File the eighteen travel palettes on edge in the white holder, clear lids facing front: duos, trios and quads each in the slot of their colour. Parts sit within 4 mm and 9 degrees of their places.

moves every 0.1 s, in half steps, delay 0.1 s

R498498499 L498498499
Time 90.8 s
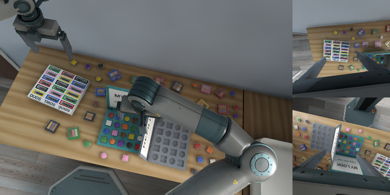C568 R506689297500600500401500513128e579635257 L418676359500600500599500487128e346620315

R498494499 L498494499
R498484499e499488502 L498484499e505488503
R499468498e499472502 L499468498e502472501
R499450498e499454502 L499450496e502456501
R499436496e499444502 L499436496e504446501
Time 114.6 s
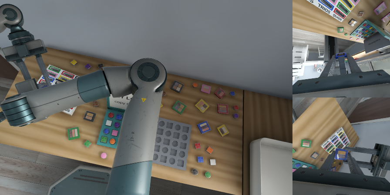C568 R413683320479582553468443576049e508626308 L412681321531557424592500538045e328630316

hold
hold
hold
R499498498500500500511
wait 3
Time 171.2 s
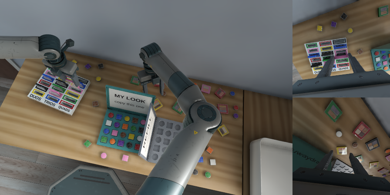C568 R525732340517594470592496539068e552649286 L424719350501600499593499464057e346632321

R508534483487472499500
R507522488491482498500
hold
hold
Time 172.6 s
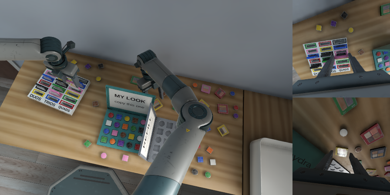C568 R528742336524591465582500557068e549655287 L424725350500600499593500464057e347635322

R507524488 L498552499
R504516491 L498544499
L499530498
L499518498
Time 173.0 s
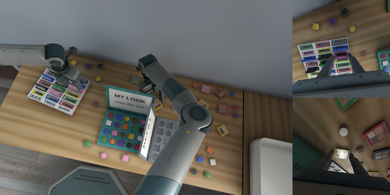C568 R529746335524591465582500557068e549656286 L424733350500600500593500464057e347639321

hold
hold
hold
R499498498500502500476 L499502498500500500510
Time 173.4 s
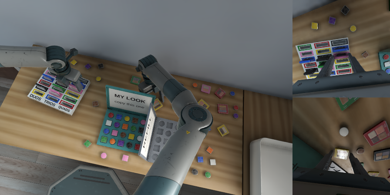C568 R530746335524591465583500557068e549656286 L424734350500600500593500464057e348640321

L499502498500500500508
hold
L499498498
R498492501 L499492498
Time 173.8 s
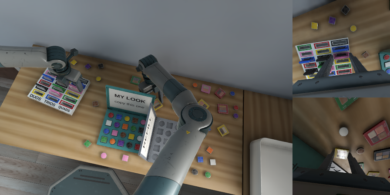C568 R530746335524591465583500556055e549656286 L424735350500600500593500464065e348640321

R495480505 L499484498
R488456516 L499472498498498499500
R480426526 L501460498495494495500
R470400535500498500500 L504448499492488492500
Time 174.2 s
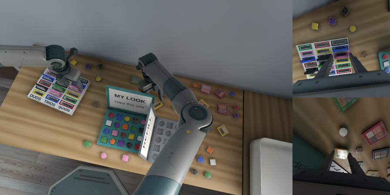C568 R528742337524591465583500556055e549654287 L424732350500600499594499465065e347639321

R463380541 L506438498489482490500
R459376540503494503500 L510434499484476488500e494478502
R460382535506488507500 L516434500480472487500
R462396528511478512500 L523436500478470485517
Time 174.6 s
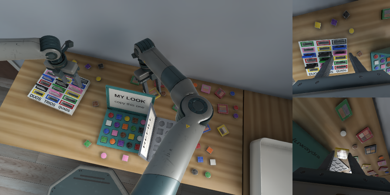C568 R523724343523591467581500558055e546645291 L425723350507599492597491476065e345635321

R465412524514468515500 L527438501478470485500
R467426517517462516500 L529440501476470486500
R466434513519458518500 L529442501476470486500
R463438510521456517500 L531444500474470488500
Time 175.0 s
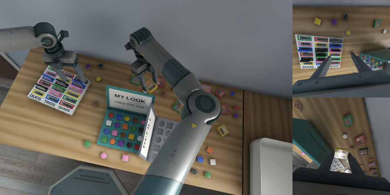C568 R517711347521596479569501572055e550638290 L430713350517597481598482494082e345634321

R462440506522454515500 L533446500472470489500
R460442504522454513500 L535446501472470489500
R457444501523454510500 L535446501473470491500
R452448498523454510500e526476481 L536446503471470491500
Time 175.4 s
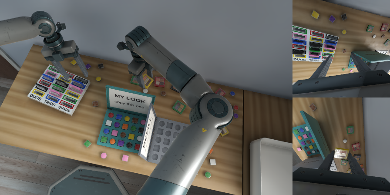C568 R511702348517598495549496587055e556634286 L435705351526592471596477513082e347634322

R449450495525454508500e524478481 L536446503471472491500
R446454491524452506500e521480484 L537448501469472493500
R443458488526452504500 L537448501469472493500e537498507
R442464482525454502500 L537448501467474494500
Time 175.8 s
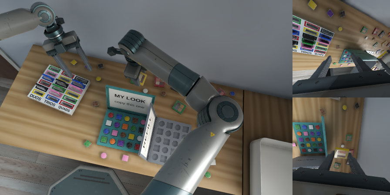C568 R503695347512598512526485595055e560630283 L441698351535585461592477531082e352634323

R439468481525454500500 L539446500467474494500
R438472477526454497500 L539448498467474494500
R438478475526454497500 L540450496468474496500
R437480473528454495500 L542452493466476496500
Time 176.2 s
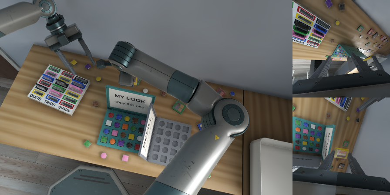C568 R494691344508595529502471596055e562629281 L447690352543577452586481547082e357634323

R435482473527456493500 L543454491466478496500
R435482473529456491500 L545458488465478499500
R434482476528456489500 L547462482465480499500
R433480480529458486500 L547470475467482500500
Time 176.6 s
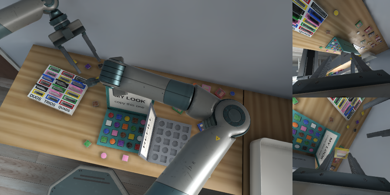C568 R485688340503589545478457588055e562629281 L454683351550566445579490560082e363635324

R432480485529458486500 L547478467473484499500
R432478491529460484500 L541484467479488499500
R432478499529462484500 L533490469485492500500
R433478511527468485500 L525496475e512506497
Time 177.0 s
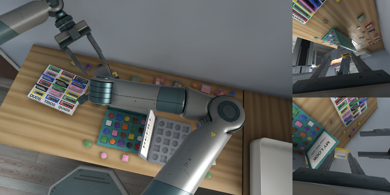C568 R474686339499581558457447573055e558629285 L461680346554559440575499566082e366638324

R439478520523474486500 L514498484496498499500e510500499
R450480523516482490500 L508500490
R466486519
R479490514 L499498496500500500465
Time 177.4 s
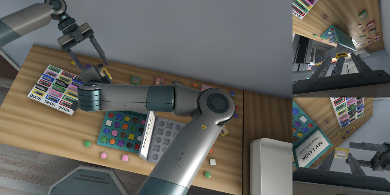C568 R466683342497575566445444562055e552628289 L463681345555557439574500567082e366638324

R489494507504498499500 L498496499
R495494503
hold
hold
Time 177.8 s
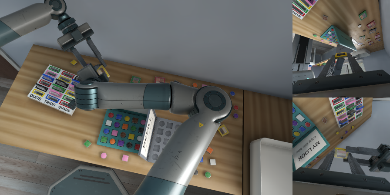C568 R465682343497575567445443561055e551628290 L463680345555558440574500567051e366638324

L499498496500500500494
hold
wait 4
R498498499500500500511
hold
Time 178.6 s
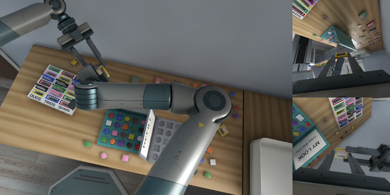C568 R465682343497574567445443561056e551628290 L463680345555558440574499567051e366638324

hold
L498498499
R503496495500500500518 L494498502
R508494490 L486498510502500499500
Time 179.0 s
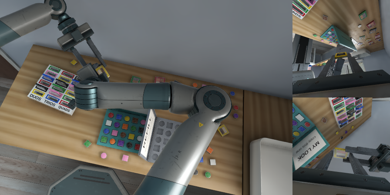C568 R465682343496574567445443561066e551628290 L463680345555558440574500567051e366638324

R521492484498496499500 L474500521508504500500
R538492480495494495500e539482473 L460502531515508500500
R559498481489490490500 L447506536523512500500
R579508486484486488500 L438514539531518500500
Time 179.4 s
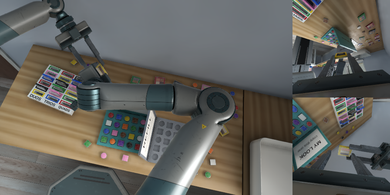C568 R468681342496576565443445560084e556626286 L459681348554560441576497565051e365636324

R592522497479480485500 L430522535539522500500
R598538512477478483500 L429528531542526502500
R601550523477476481486 L428534525542526504500
R599558532475474482500 L429538521542528504500
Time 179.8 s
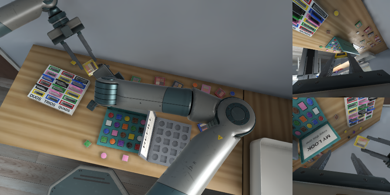C568 R482685342497582557432456559084e566624277 L449684354547571448583485554051e360633324

R596562537475472482500 L426540519543530505500
R595564539475472484500 L428540517541532506500e460486496
R593566540475472484500e512506489 L427540515541532506500e458484496
R593566540476472486500e505508495 L429542514539534506500
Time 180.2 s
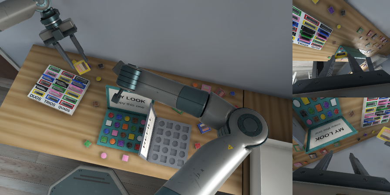C568 R497696348497590544421471553070e571625272 L438691357538583459590477536051e352631323

R591566540474470486500e497506505 L431542512537534509500
R589570539474470488500 L429544512536534511500
R586574538474470488500 L431544512536534511500
R584576538475470490500 L431546514534536512500
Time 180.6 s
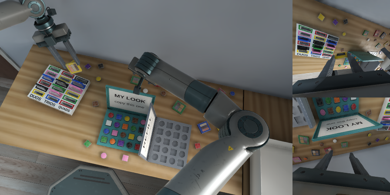C568 R510705354498595532412483545070e571626272 L429697359528591469596476517051e346630322

R581580535475470490500 L433546511533538514500
R575584534475468492500 L435548511533538514500
R570588531475468492500 L438552510531538517500
R560594526476468494500 L443556511529538517500
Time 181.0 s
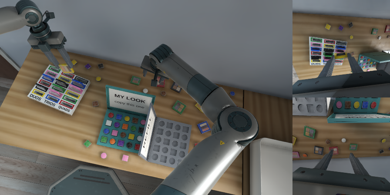C568 R524719360498599517405494530070e565633278 L417706361515597484598483491051e339630320

R551594520478470495500 L451560509527536518500
R539588515481474497500 L458562507525532516500e493512498
R525574510485480498500 L468556504521526515500
R516554506489486497500 L480546501515520511500
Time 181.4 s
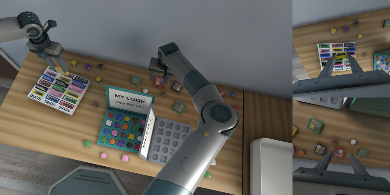C568 R532734364499600504401498515070e557641284 L409715363504600496596495471051e336632319

R509534502493490498500 L489530499
R504518499
hold
hold
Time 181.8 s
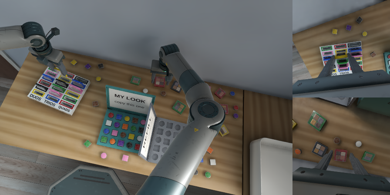C568 R534740365499600499400500510070e554644286 L408720363501600501593500464051e336633319

hold
hold
R499502498 L498508499
R500508500 L498518501501500502500
R500518500 L498536501
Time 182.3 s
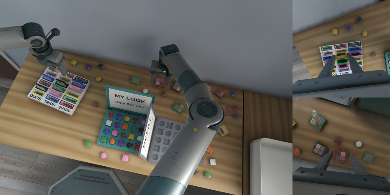C568 R534741365500600500400500509070e553645286 L407721363501600501593500464051e337633319

R500524500502500499500 L500550500
R499528498 L499558498
R501528498 L499556498
R499522498 L499550496
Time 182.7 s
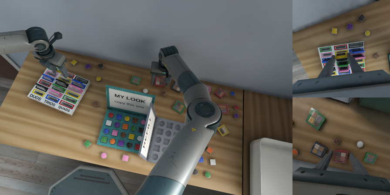C568 R534745365500600500400500509070e552647287 L407729364500600501593501464051e338638319

R500516500 L499542498
L499530498e513518501
L499520498e511506501
Le509500502
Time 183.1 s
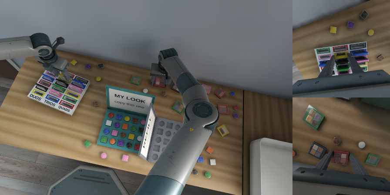C568 R534747365500600500400500509070e551648287 L407735363500600501593501464051e339641319

R499498496
hold
R499498498499500498476 L499502498500500500510
L499502498500500500508
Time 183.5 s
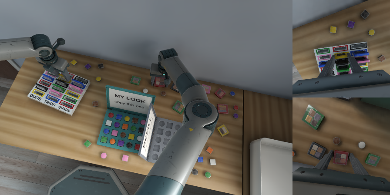C568 R534747365500600500400500509070e551648287 L407736363500600501593501464051e339641319

hold
hold
R499496496 L499494498
R499484496502498501500 L499484498
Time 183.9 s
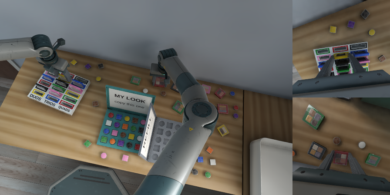C568 R534747365500600500400500509057e551648287 L408736363500600501593500464059e340641319

R499466496503496503500 L501470498499498498500
R499434498508490508500 L507444496497490495500
R497404497514484513500 L515422494492482494500
R495374495521476517500e570438453 L527406491487472491500
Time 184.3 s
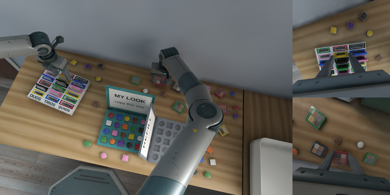C568 R534740365497600504400497505057e556644284 L408730363502600499595498468059e338638319

R487358491526472520500 L540400486482464488529
R478348487530468521500 L554400484480458487500
R464348482533466523500 L563404482476456488500
R448354474536466520500 L571408479476456488500e543474514
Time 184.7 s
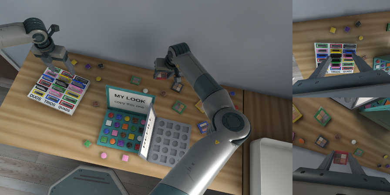C568 R532718364485597517402487488057e570634273 L416715362509599491599490489088e340633320

R431366464536466520500 L575412478474456488500e545474513
R411384453538468519500 L577416478473456491500e549472512
R393404445538468517500 L579418477471454491500
R377428439539468517500e538502440 L579416479471456493500
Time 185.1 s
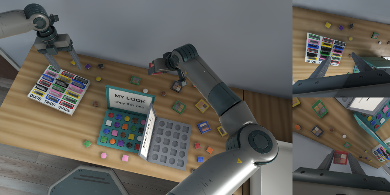C568 R520699358472590533407483468057e579630261 L428702359518596480598485515088e347629322

R367450435541468514500e527510454 L581416477471456493500
R360472431543470514500e521520461 L581418477469456493500
R356484430543472514500e512532474 L582422475468456496500
R352490433545472513500e506540484 L584424472468458496500
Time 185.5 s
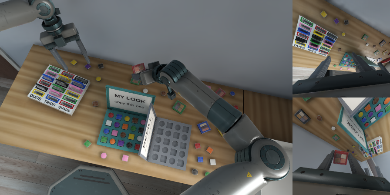C568 R500694348460579546414486450057e583632254 L441689355527592470591486540088e355625323

R350488438544472511500 L585430470467460498500
R353480451542474510500 L587442461468462498500
R360470468539478508500 L585458455469464500500
R382464489533484506500 L576476451475472500500
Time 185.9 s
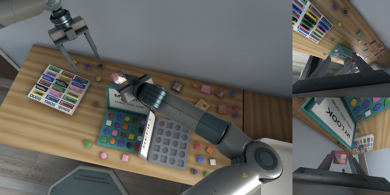C568 R478691340449565556423495437057e582639255 L454680350535586462580494560088e363623324

R408464505524488506500 L562492453479480499500
R441470511 L542500464487488499500
R467480509509496502500 L525504475494494500465
R485488504
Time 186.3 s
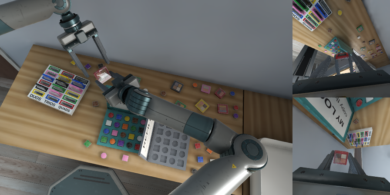C568 R466687342445558560426500433057e578643261 L463679345538582457574500567088e367625325

R492492502 L502500493
hold
hold
hold
L499500496499498498494
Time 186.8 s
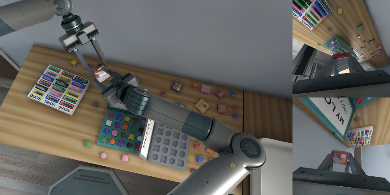C568 R466686342445557561426500432057e578643261 L463679344538582457574500567057e367625325

hold
hold
hold
R496496499500502500511
L499500498500500500500
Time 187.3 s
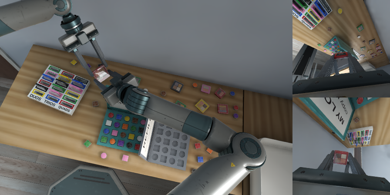C568 R466686342445557560427500432057e578643261 L463679344538582457574500567057e367625324

hold
R498500499500500500500 L498498499
R499498496500500500518 L496496499
R508498490 L490494503
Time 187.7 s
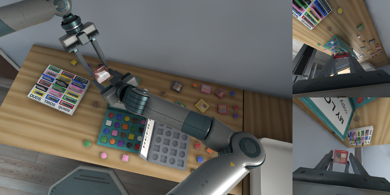C568 R465686342445557561426500433082e577643261 L463680344538582457574500567057e367625325

R520496482496502501500 L484492508502502499500
R543498474490506501500 L469490516506506498500
R569502470484510500500 L456492520512512499500
R595510475473518501500 L442500515518518499500
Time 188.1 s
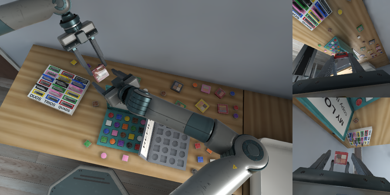C568 R468686340445558560425499433086e579642259 L462679346538582458575500566057e366625324

R612516487467522500500 L434510509523524500500
R623524505463528499500e526456458 L429522498525530500500e449494493
R626530517460530498484e518458473 L429532488527534499500
R627536527460532498500 L430538479527534501500
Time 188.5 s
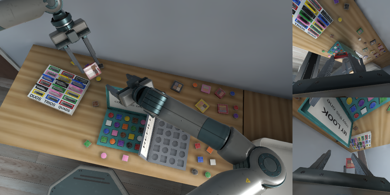C568 R484688338451567556419489442086e585637250 L453680347534586463582493557057e359624324

R628536533460534498500 L433542472527536501500
R627538535462534497500 L436544467528536503500
R627538535464536495500 L438546467526538504500
R625540536465536493500 L439548464526538504500
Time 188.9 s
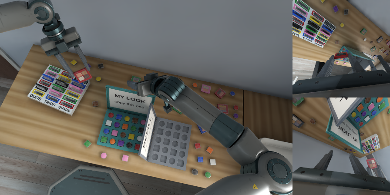C568 R507695344462580547409478464070e587632247 L441688343526592471592486537057e347624322

R625542536465538493500 L439548464524538504500
R623546536467540492500 L439550464524538506500
R621552537468540490500e478500543 L439548464522538507500
R617558536470542489500e472500553 L441550464523538509500
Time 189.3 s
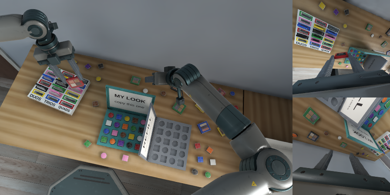C568 R524701349472588539404477484070e586632250 L433694339520596479597484518057e341625320

R613566537470542487500 L443552465523538509500
R607574536472542487500 L446554467521540509500
R598584535474542486500 L446556468519540510500
R587596531475544484500 L451560469520540511500e484514494
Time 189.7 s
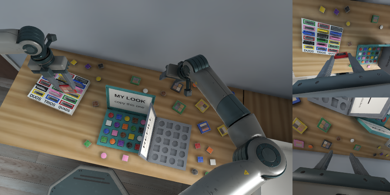C568 R544713356486595527402482512070e580633260 L424704333511599488599489493057e334627318

R575606528477544483500 L456564474518538512500
R558608524481540482500 L463562478517534510500
R542604520483536484500 L473558482513530509500
R526584514488528485500 L482548486510522508500
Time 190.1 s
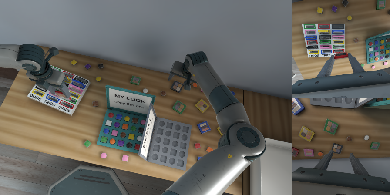C568 R556729361498599516407493535070e571640270 L417714330503600497596496472057e333630317

R515562509493522487500 L487536491505514505500
R507536504 L495520495505508503500
hold
hold
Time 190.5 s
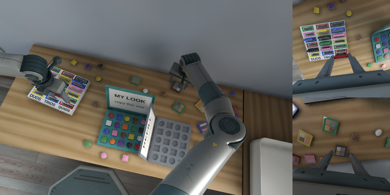C568 R558739363506599511411500546070e566644275 L416719328500600500594500465057e333632318

L498500499500500500500
R498496499500500500500
R498496499
R498498499 L498500499
